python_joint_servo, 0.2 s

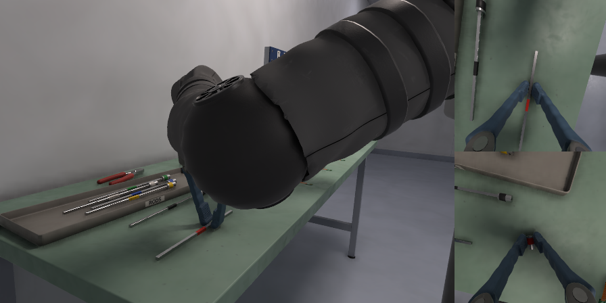R joints 60 35 -78 107 83 -99 82, 522 -103 817, 25 8 -97, 31 -95 0, 15. L joints 50 36 -62 103 101 -107 -1, 493 122 815, -1 -21 -98, -100 3 0, 8. Camera 189 665 1067, 44 -88 -18, -89 -46 4
right.servo_j([1.039, 0.606, -1.355, 1.876, 1.454, -1.732, 1.436])
right.gripper.move(0.015)
left.servo_j([0.878, 0.632, -1.085, 1.794, 1.759, -1.869, -0.010])
left.gripper.move(0.008)

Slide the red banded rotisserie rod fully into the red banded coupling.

right.servo_j([1.039, 0.605, -1.355, 1.875, 1.454, -1.732, 1.436])
right.gripper.move(0.000)
left.servo_j([0.874, 0.631, -1.085, 1.792, 1.754, -1.866, -0.014])
left.gripper.move(0.000)
